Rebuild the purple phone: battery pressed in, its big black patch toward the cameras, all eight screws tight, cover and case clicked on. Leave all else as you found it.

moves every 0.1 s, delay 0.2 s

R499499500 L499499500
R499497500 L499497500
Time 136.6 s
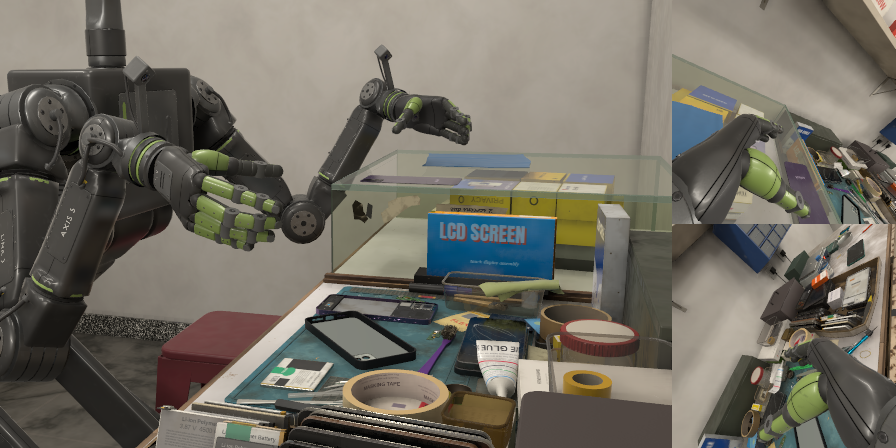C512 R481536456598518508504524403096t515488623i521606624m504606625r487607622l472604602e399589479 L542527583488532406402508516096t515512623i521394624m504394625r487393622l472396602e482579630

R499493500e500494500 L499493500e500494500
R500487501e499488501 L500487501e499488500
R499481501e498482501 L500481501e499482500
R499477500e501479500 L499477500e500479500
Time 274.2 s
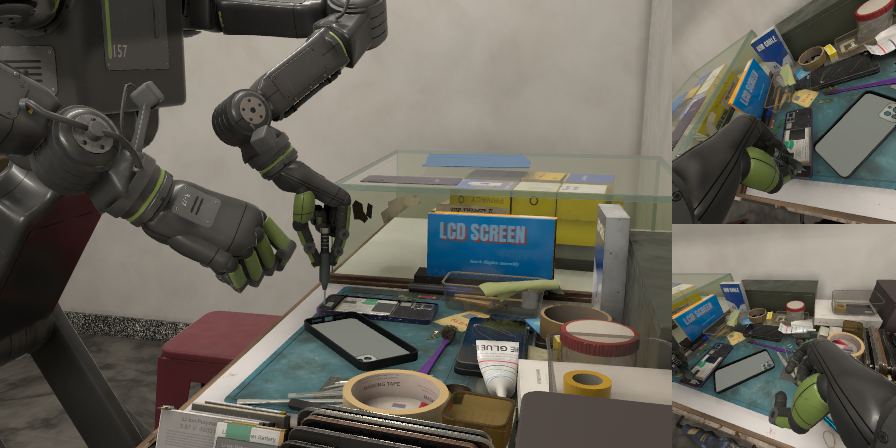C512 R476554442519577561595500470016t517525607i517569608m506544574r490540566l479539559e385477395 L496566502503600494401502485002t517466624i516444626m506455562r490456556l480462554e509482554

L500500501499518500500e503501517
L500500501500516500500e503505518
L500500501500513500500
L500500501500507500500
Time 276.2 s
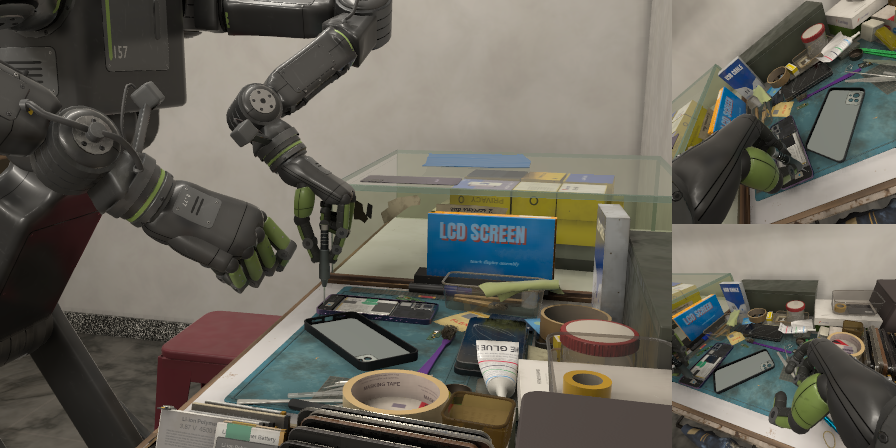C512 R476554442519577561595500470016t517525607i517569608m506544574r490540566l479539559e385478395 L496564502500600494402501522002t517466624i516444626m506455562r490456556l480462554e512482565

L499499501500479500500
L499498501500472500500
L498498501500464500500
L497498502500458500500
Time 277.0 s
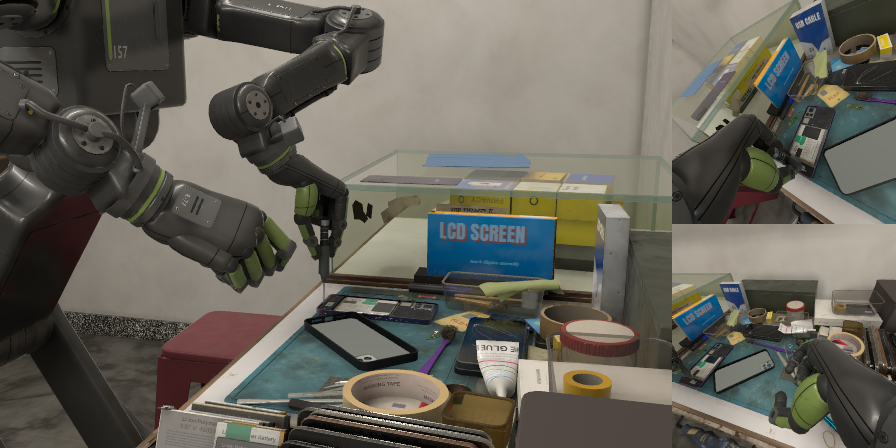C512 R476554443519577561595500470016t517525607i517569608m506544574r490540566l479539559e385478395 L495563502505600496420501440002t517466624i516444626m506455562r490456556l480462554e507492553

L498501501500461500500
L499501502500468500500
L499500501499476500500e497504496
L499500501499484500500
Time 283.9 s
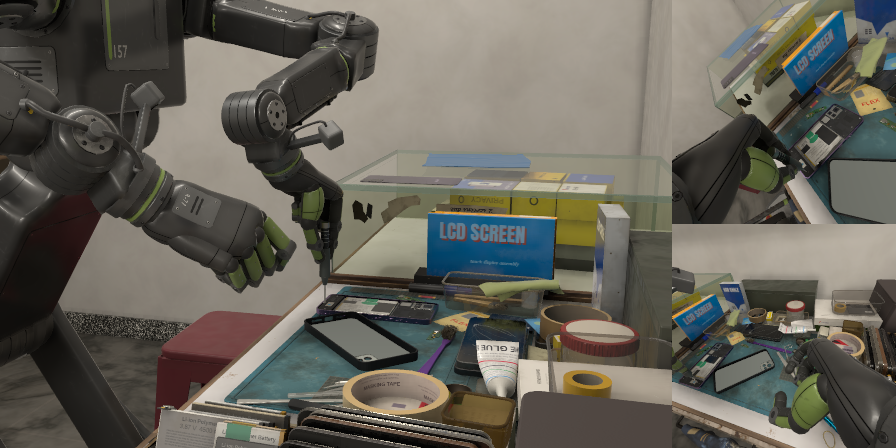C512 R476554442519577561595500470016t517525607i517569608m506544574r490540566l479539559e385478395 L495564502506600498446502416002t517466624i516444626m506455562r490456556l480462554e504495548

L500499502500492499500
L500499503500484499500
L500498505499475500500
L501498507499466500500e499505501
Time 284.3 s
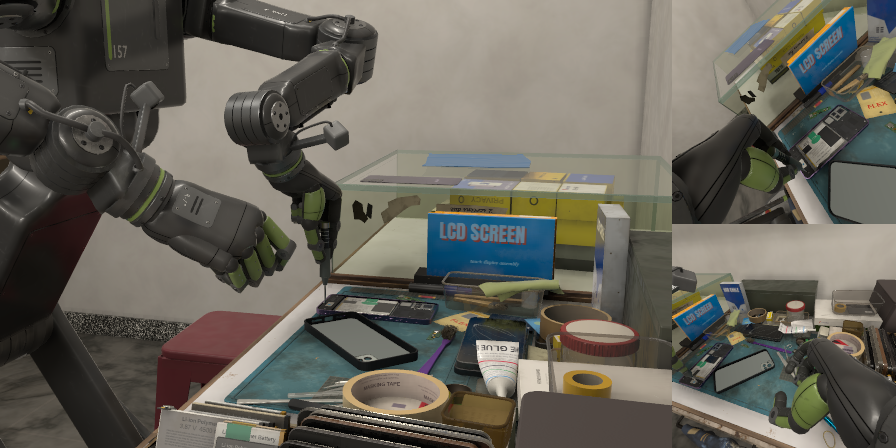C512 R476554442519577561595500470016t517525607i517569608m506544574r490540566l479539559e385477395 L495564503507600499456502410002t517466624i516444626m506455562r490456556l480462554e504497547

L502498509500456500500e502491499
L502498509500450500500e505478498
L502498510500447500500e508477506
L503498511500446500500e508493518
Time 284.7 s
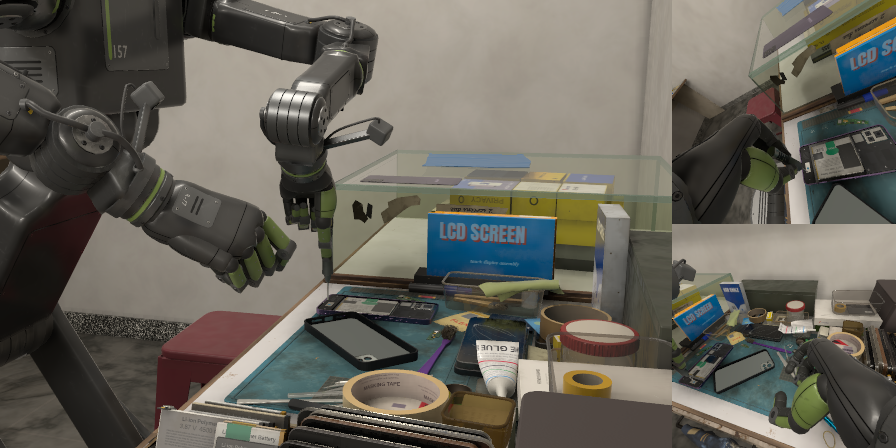C512 R476554442519577561595500470016t517525607i517569608m506544574r490540566l479539559e385477395 L496564506507600503516502401002t517466624i516444626m506455562r490456556l480462554e505494547

L504498511499445500500e509505530
L504499512499445500500
L504501512500445500500
L503501511500447500500
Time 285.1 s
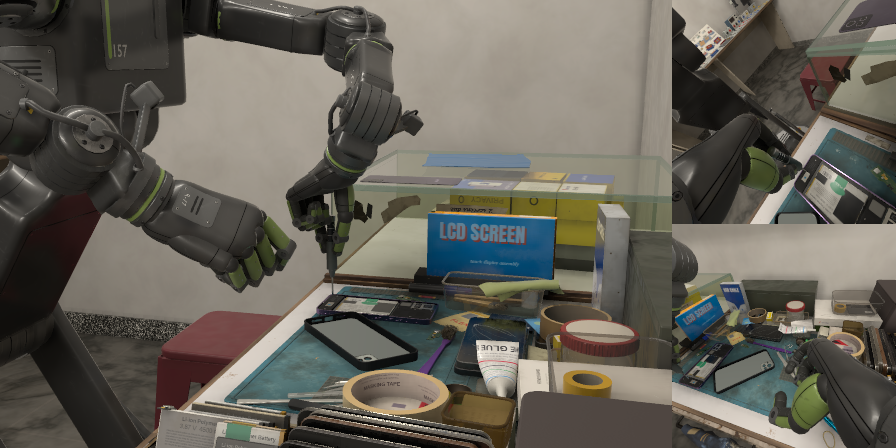C512 R476554442519577561595500470016t517525607i517569608m506544574r490540566l479539559e385477395 L497564510503600507583502444002t517466624i516444626m506455562r490456556l480462554e509493559

L503500509499453500500e502510547
L503500508499461500500
L502500506500471500500
L501499504500480500500
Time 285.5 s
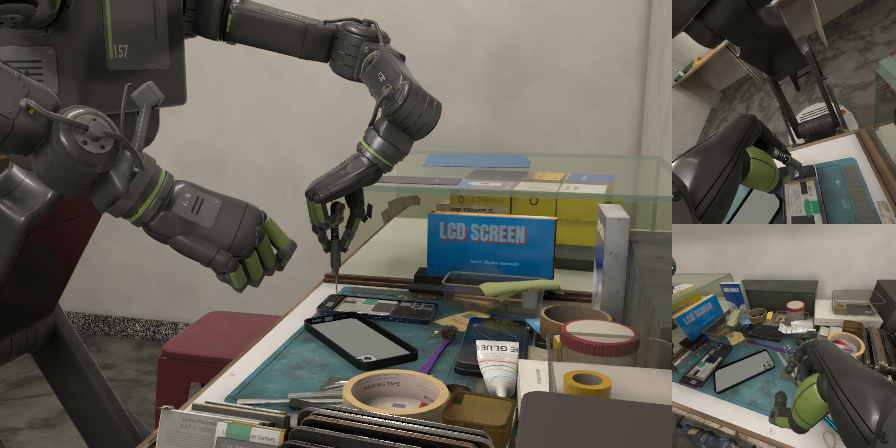C512 R476554443519577561595500470016t517525607i517569608m506544574r490540566l479539559e385478395 L499564513498600507599502511002t517466624i516444626m506455562r490456556l480462554e510497579

L500499503499489500500
hold
L499499501
hold
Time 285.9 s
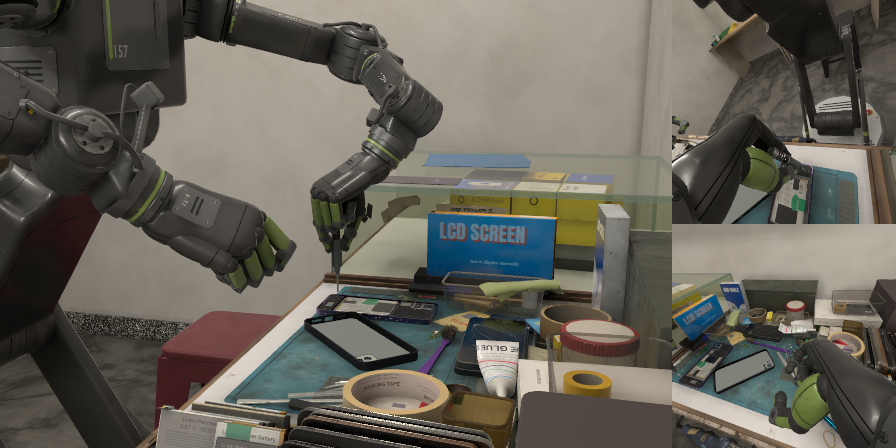C512 R476554442519577561595500470016t517525607i517569608m506544574r490540566l479539559e385477395 L499564514496600506595502530002t517466624i516444626m506455562r490456556l480462554e509497585

L499500501
L499501501
L498503501
L498503501
L499503501
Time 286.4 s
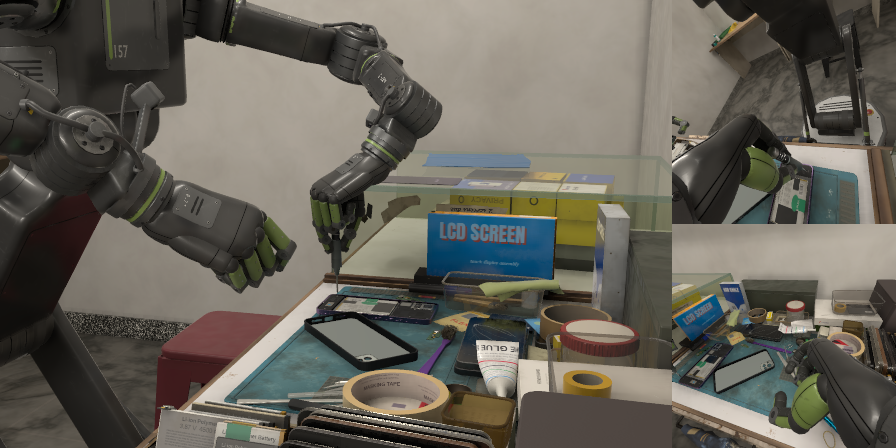C512 R476554443519577561595500470016t517525607i517569608m506544574r490540566l479539559e385477395 L499565514496600506595502530002t517466624i516444626m506455562r490456556l480462554e509497585

hold
L500502501
hold
L499502501
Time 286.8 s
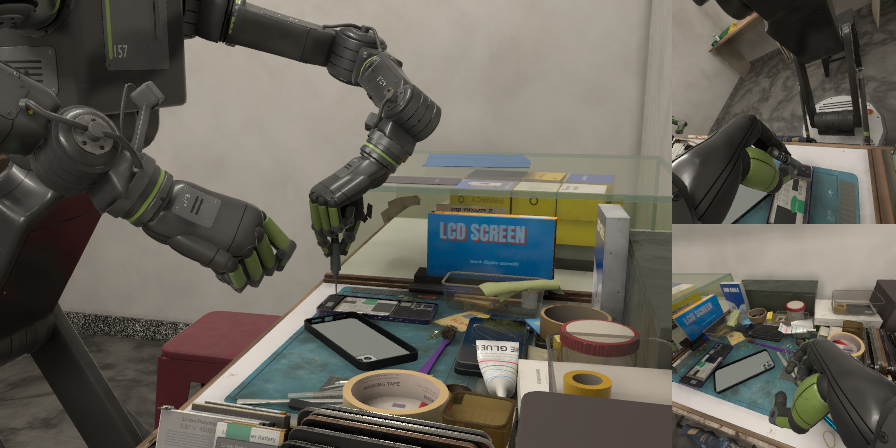C512 R476554443519577561595500470016t517525607i517569608m506544574r490540566l479539559e385477395 L499566514496600505595502530002t517466624i516444626m506455562r490456556l480462554e509498585

hold
hold
hold
L500499502
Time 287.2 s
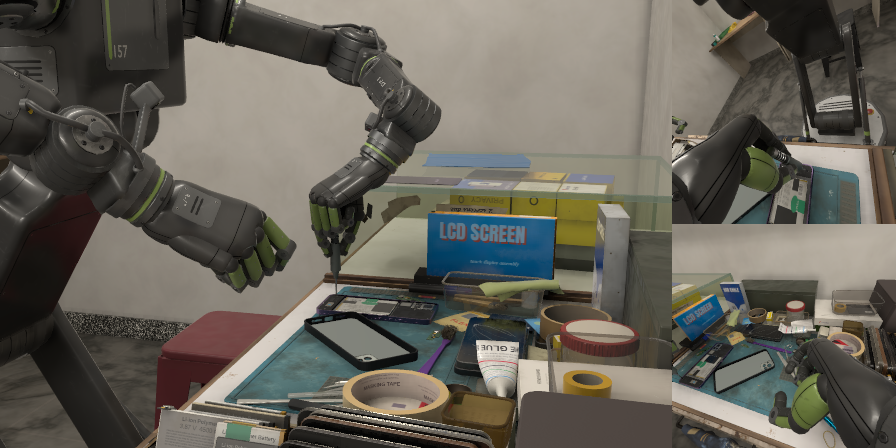C512 R476554442519577561595500470016t517525607i517569608m506544574r490540566l479539559e385477395 L499566514496600505595502530002t517466624i516444626m506455562r490456556l480462554e509498584

L500497502
L500497502
hold
hold
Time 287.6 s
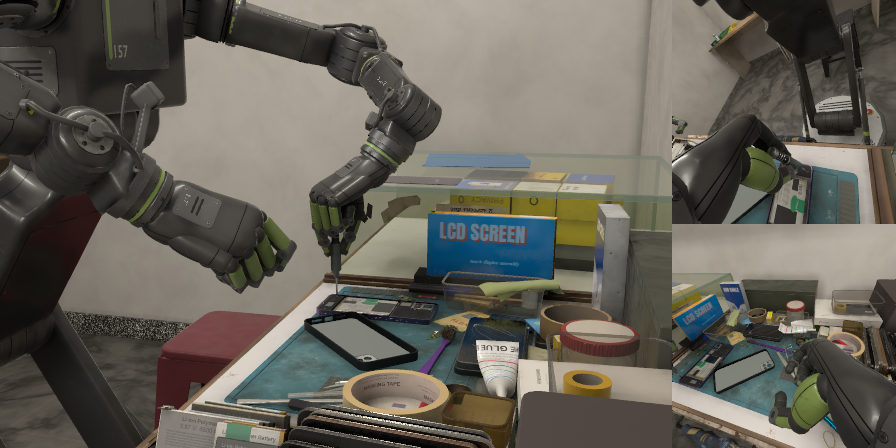C512 R476554442519577561595500470016t517525607i517569608m506544574r490540566l479539559e385477395 L499565514496600506595502530002t517466624i516444626m506455562r490456556l480462554e509498585

L499500501
L500501501
L500502501
hold
L499501502
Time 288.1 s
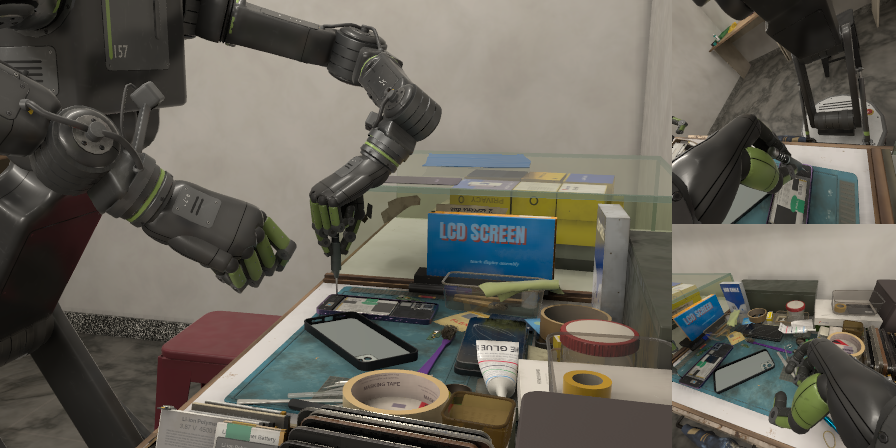C512 R476554443519577561595500470016t517525607i517569608m506544574r490540566l479539559e385477395 L499566514496600506595502530002t517466624i516444626m506455562r490456556l480462554e509498585

hold
hold
hold
L499501501500505500500
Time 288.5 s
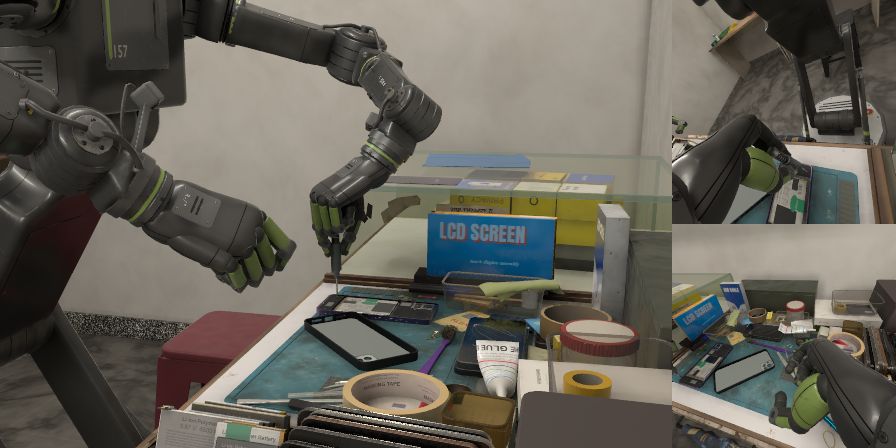C512 R476554443519577561595500470016t517525607i517569608m506544574r490540566l479539559e385477395 L499566514496600505595502530002t517466624i516444626m506455562r490456556l480462554e509498585

L499501502500511500500
L499501502501516500500
L499501502501518500500
L499501501500519500500
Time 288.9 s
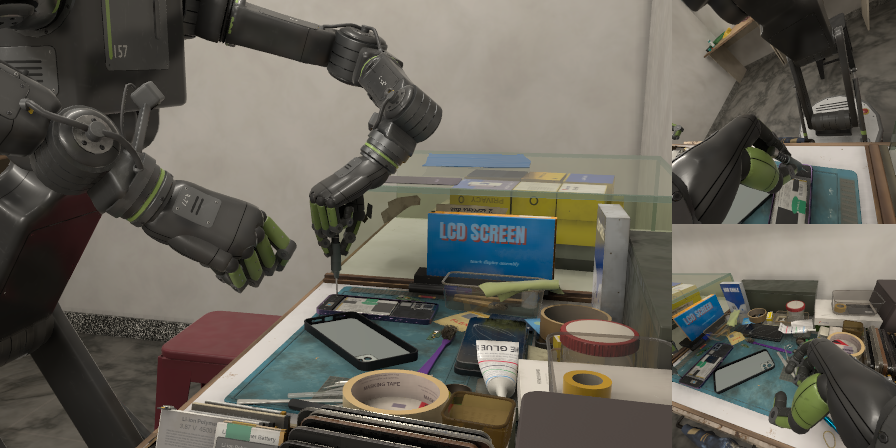C512 R476554443519577561595500470016t517525607i517569608m506544574r490540566l479539559e385477395 L499566514497600506597502523002t517466624i516444626m506455562r490456556l480462554e509498583

L499501502500519500500
L499501502500519500500
L499501502500519500500
L499501502500516500500
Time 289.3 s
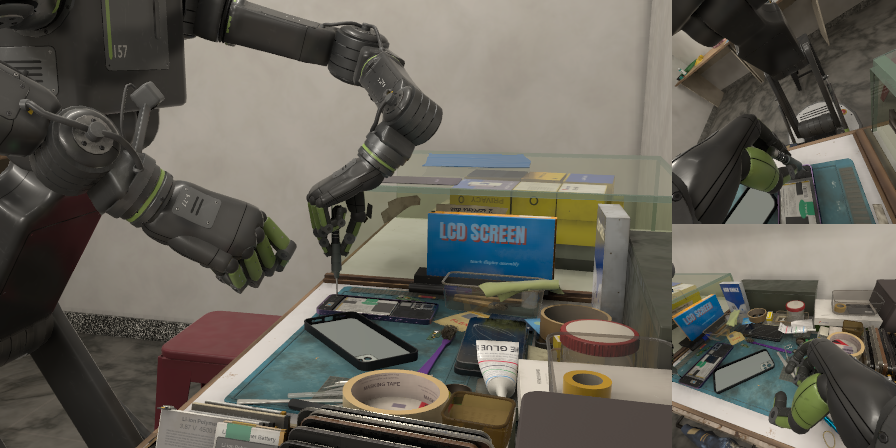C512 R476554442519577561595500470016t517525607i517569608m506544574r490540566l479539559e385477395 L499566514498600507600502492002t517466624i516444626m506455562r490456556l480462554e510497574

L499501502500513500500
L499501502500508500500
hold
hold
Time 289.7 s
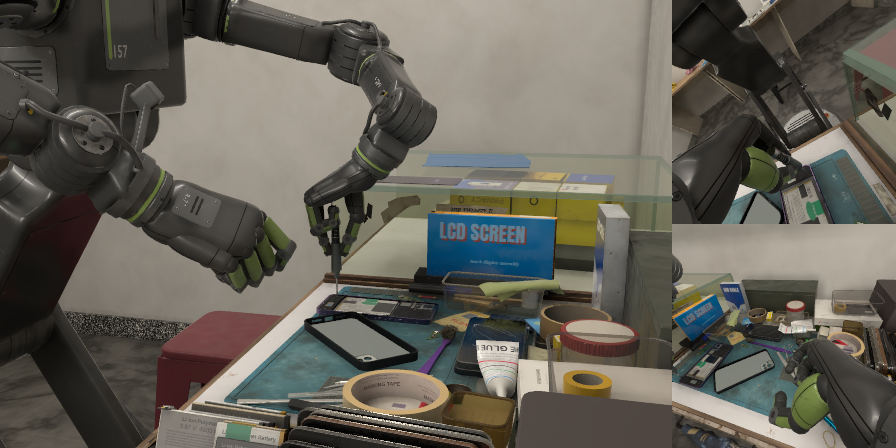C512 R476554442519577561595500470016t517525607i517569608m506544574r490540566l479539559e385477395 L499566515500600507596502473002t517466624i516444626m506455562r490456556l480462554e510497570

hold
hold
hold
hold
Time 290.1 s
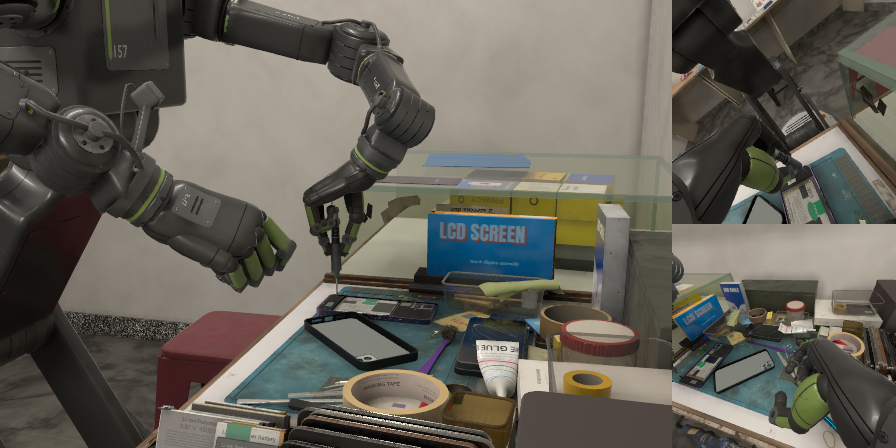C512 R476554443519577561595500470016t517525607i517569608m506544574r490540566l479539559e385477395 L499566515500600507595502470002t517466624i516444626m506455562r490456556l480462554e510496570

hold
hold
hold
hold
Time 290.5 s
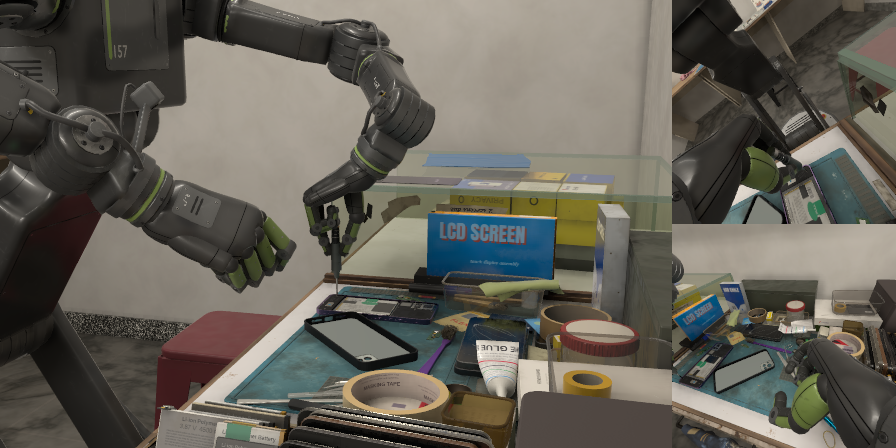C512 R476554442519577561595500470016t517525607i517569608m506544574r490540566l479539559e385477395 L499566515500600507595502470002t517466624i516444626m506455562r490456556l480462554e510496570

L499501502500507500500
L499501502500513500500
L499501501500517500500
L500501502500520500500
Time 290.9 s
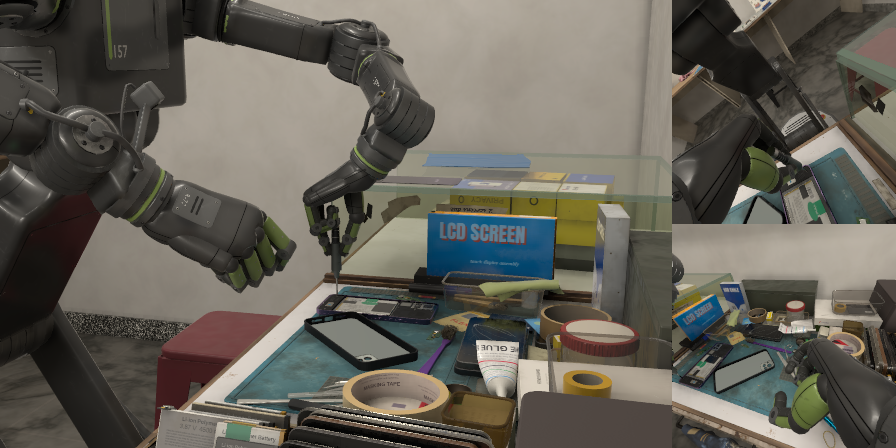C512 R476554443519577561595500470016t517525607i517569608m506544574r490540566l479539559e385477395 L499566515500600507593502464002t517466624i516444626m506455562r490456556l480462554e509496568

L499501502500522500500
L499501502500522499500
L499501502500522499500
L499501502500522500500
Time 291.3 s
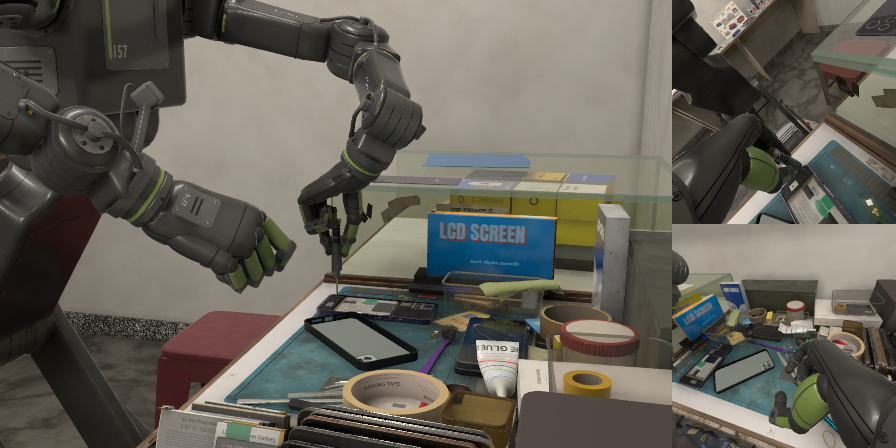C512 R476554442519577561595500470016t517525607i517569608m506544574r490540566l479539559e385477395 L499566515502600506579502439002t517466624i516444626m506455562r490456556l480462554e509495562

L499501502501522500500
L500500502501522500500
L500500502500522500500
L499501502500521500500
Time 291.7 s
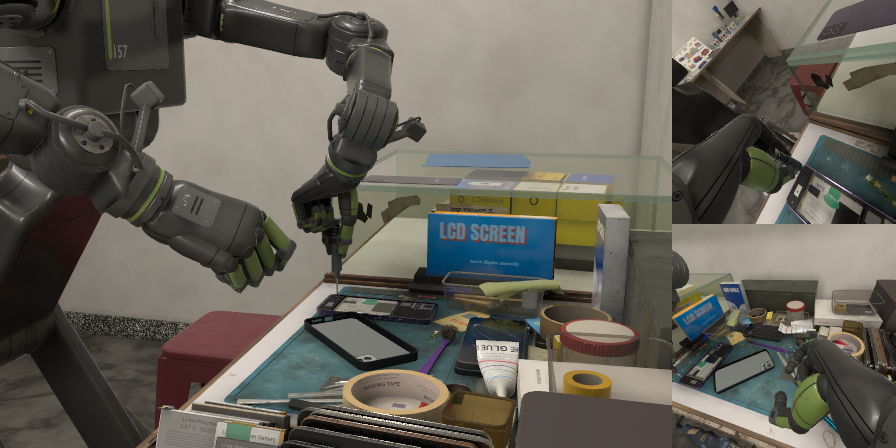C512 R476554442519577561595500470016t517525607i517569608m506544574r490540566l479539559e385477395 L499566515504600506559502419002t517466624i516444626m506455562r490456556l480462554e508494559

L499501502500519500500
L499500502500515500500
L499500502500509500500
hold
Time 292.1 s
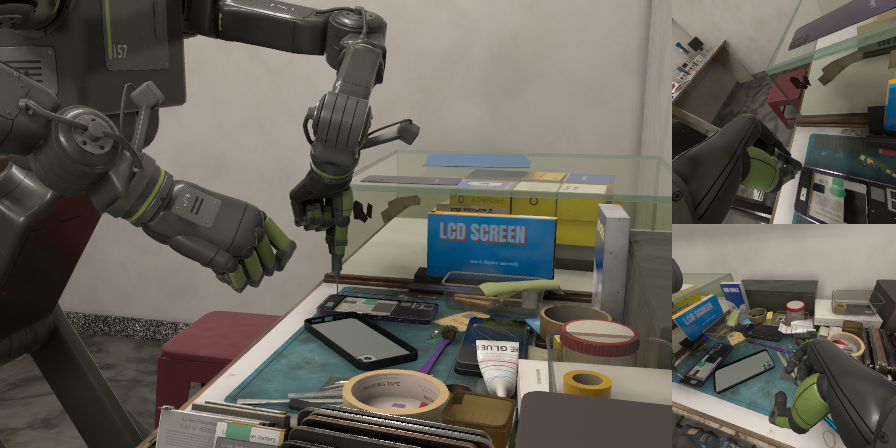C512 R476554442519577561595500470016t517525607i517569608m506544574r490540566l479539559e385477395 L499566516506600504529502404002t517466624i516444626m506455562r490456556l480462554e508491556

L500501501
hold
hold
hold
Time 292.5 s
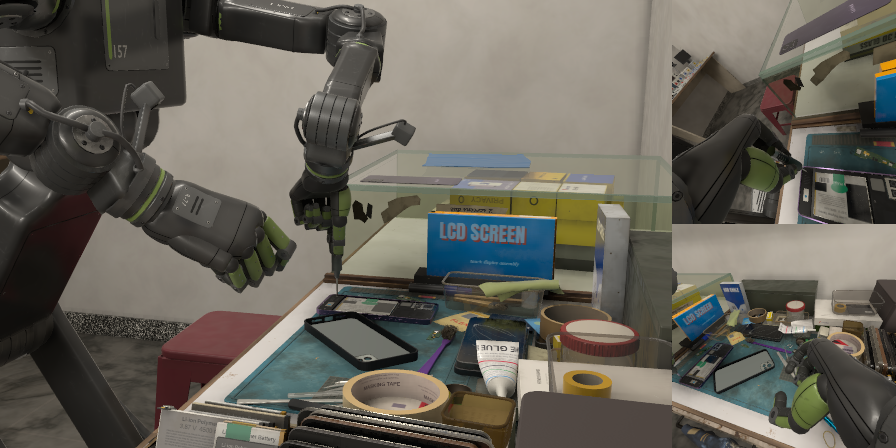C512 R476554442519577561595500470016t517525607i517569608m506544574r490540566l479539559e385477395 L499566516506600504524502403002t517466624i516444626m506455562r490456556l480462554e508491556

hold
hold
hold
hold
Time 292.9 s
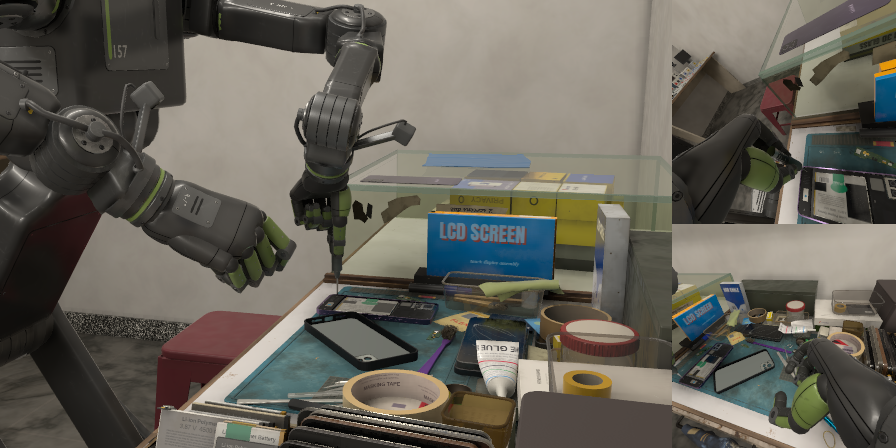C512 R476554442519577561595500470016t517525607i517569608m506544574r490540566l479539559e385477395 L499566516506600504524502403002t517466624i516444626m506455562r490456556l480462554e508491556

hold
hold
L499500502500506500500
L499500502500513500500
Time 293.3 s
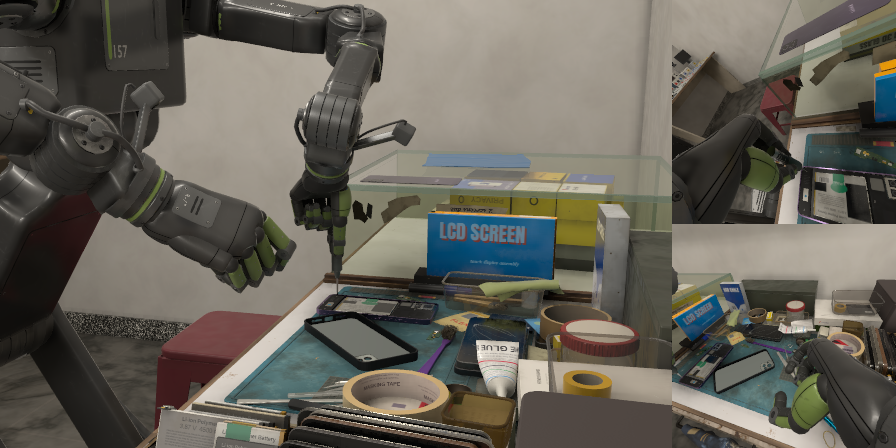C512 R476554442519577561595500470016t517525607i517569608m506544574r490540566l479539559e385477395 L499566516506600504524502403002t517466624i516444626m506455562r490456556l480462554e508491556

L500501502500518500500
L500500501500520500500
L499500501500521500500
L499501502499521500500
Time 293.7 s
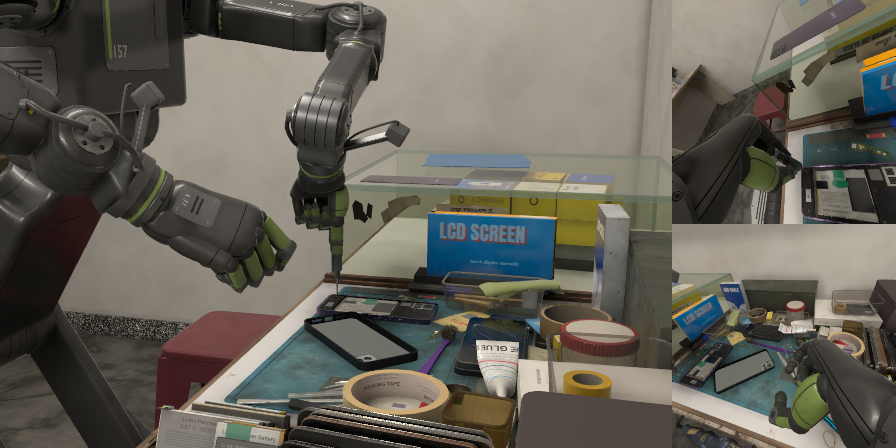C512 R476554442519577561595500470016t517525607i517569608m506544574r490540566l479539559e385477395 L499566516507600503508503400002t517466624i516444626m506455562r490456556l480462554e508490555

L500500502499522500500
L501500502500522500500
L500500502500521500500
L500500502500521500500
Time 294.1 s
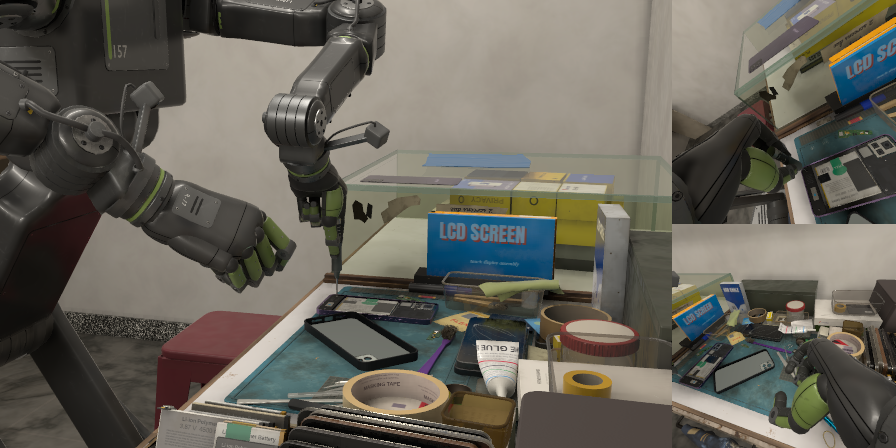C512 R476554442519577561595500470016t517525607i517569608m506544574r490540566l479539559e385477395 L499566516507600500477502403002t517466624i516444626m506455562r490456556l480462554e509487555

L500500502500521500500
L500500502500521500500
L500500502500519500500
L500500501500515500500
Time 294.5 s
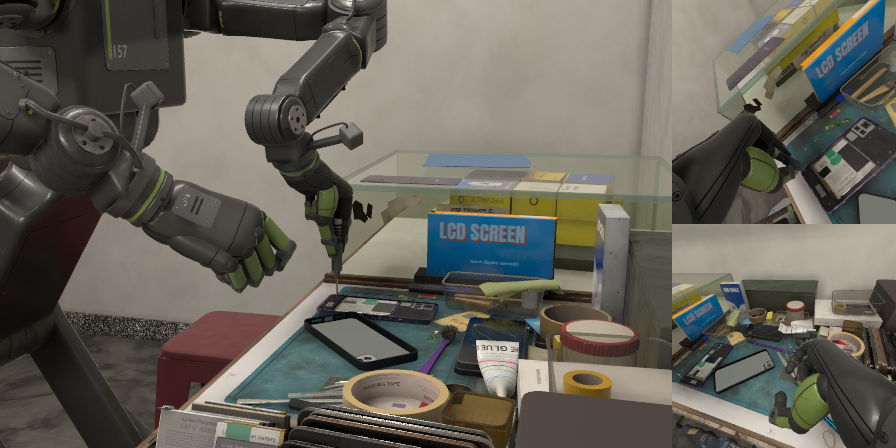C512 R476554442519577561595500470016t517525607i517569608m506544574r490540566l479539559e385477395 L499566516506600498444502417002t517466624i516444626m506455562r490456556l480462554e509483555

L500500501500508500500
hold
hold
L499500502500500500500
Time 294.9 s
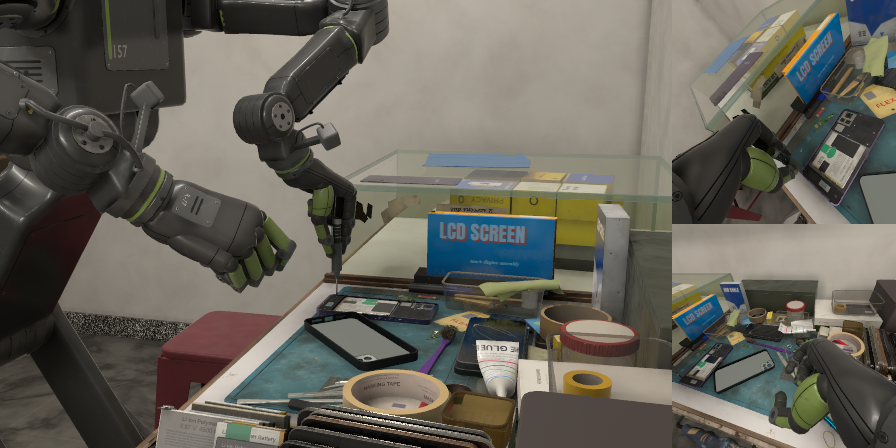C512 R476554443519577561595500470016t517525607i517569608m506544574r490540566l479539559e385477395 L500566516506600497430502428002t517466624i516444626m506455562r490456556l480462554e509481556

hold
L500500501
hold
hold
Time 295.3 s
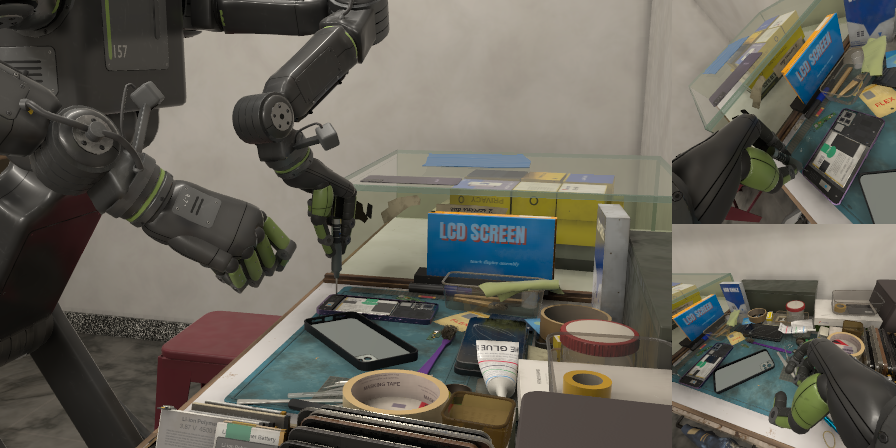C512 R476554442519577561595500470016t517525607i517569608m506544574r490540566l479539559e385477395 L499566516506600497430502429002t517466624i516444626m506455562r490456556l480462554e510481556

hold
hold
hold
L500500501500506500500
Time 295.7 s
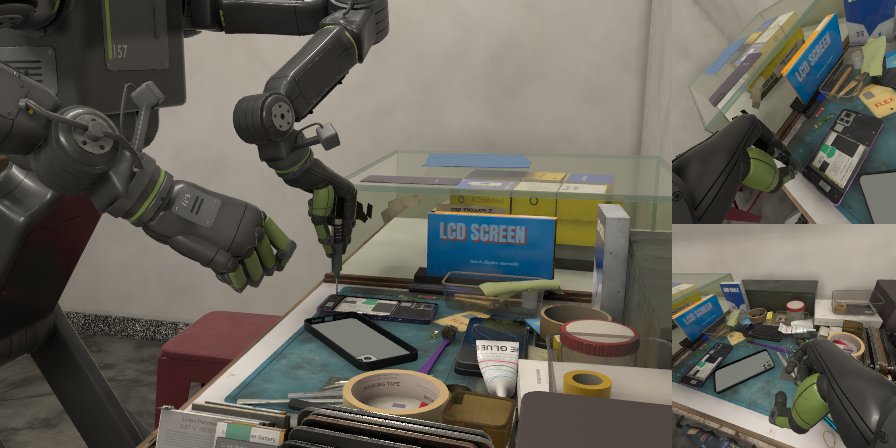C512 R476554442519577561595500470016t517525607i517569608m506544574r490540566l479539559e385477395 L500566516506600497430502429002t517466624i516444626m506455562r490456556l480462554e510481556

L500500502500512500500
L500500502499517500500
L500500501499520500500e503501511
L501500501500521499500e503506515
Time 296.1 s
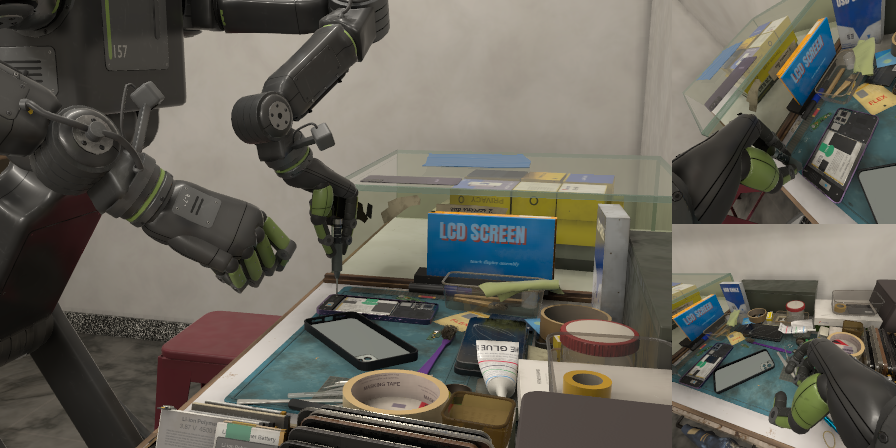C512 R476554442519577561595500470016t517525607i517569608m506544574r490540566l479539559e385477395 L500566516506600497424502435002t517466624i516444626m506455562r490456556l480462554e510480556

L501500502500521500500e503509519
L500500502500521500500e503511523
L500500501499521500500e502507520
L500500501499521500500
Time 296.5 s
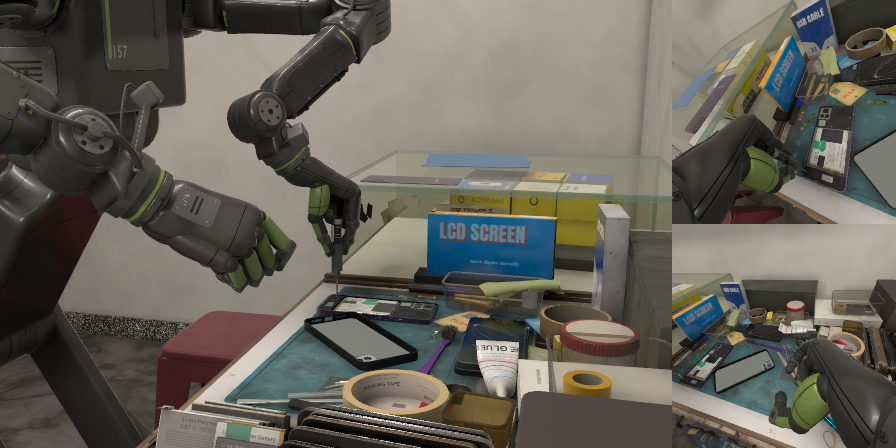C512 R476554443519577561595500470016t517525607i517569608m506544574r490540566l479539559e385477395 L500566516504600495408502461002t517466624i516444626m506455562r490456556l480462554e511481563

L500500501500521500500
L500500500500521499500
L501500500500521500500
L501500501500519500500
